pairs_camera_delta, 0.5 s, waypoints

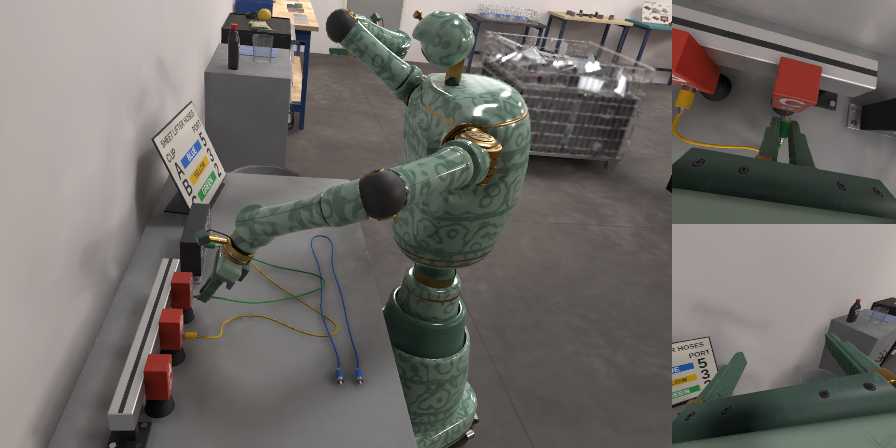R 16 -615 1853, -89 -16 43, 43 -60 67, 110. L -290 154 1203, -60 72 34, -9 -49 87, 14. Base. Camera 813, 10 -87 -48

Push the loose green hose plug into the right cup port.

R: position x=+0 y=+0 z=+0 | L: position x=-15 y=-1 z=-2 rotation rx=-0.1 ry=-0.1 rz=+0.1 grip=-14 | base forward=+0 left=+0 turn_left=+0.0
